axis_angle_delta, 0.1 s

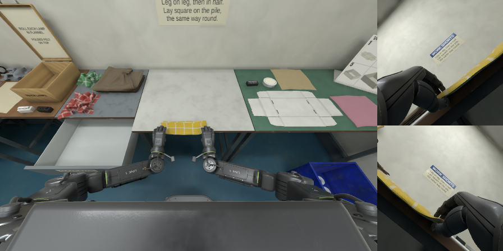R 490 -81 789, 85 5 -53, 52 3 85, 10, tips 13 26 105, 18 49 106, 3 49 105, -11 49 102, -24 51 92. L 491 133 789, 85 -3 -53, -53 2 -85, 12, tips 13 -26 104, 17 -52 105, 4 -50 105, -10 -49 102, -23 -51 92. Base. Head 0 56. Camera 124 0 1388, 56 0 -83, 0 -100 0

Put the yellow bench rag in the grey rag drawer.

right position: -0.1 0.0 0.1; gripper: 0.0; thumb: 0.0 0.5 0.0; index: 0.0 -0.6 0.0; middle: 0.0 -0.5 0.0; ring: 0.0 -0.5 0.0; little: 0.0 -0.6 0.0
left position: -0.1 -0.1 0.1; rotation: -0.89 0.16 -0.42 0.1; gripper: 0.5; thumb: 0.0 -0.4 0.0; index: 0.0 0.5 0.0; middle: 0.0 0.5 0.0; ring: 0.0 0.5 0.0; little: 0.0 0.5 0.0
base: 0.0 0.0 0.0
head: -0.2 0.0
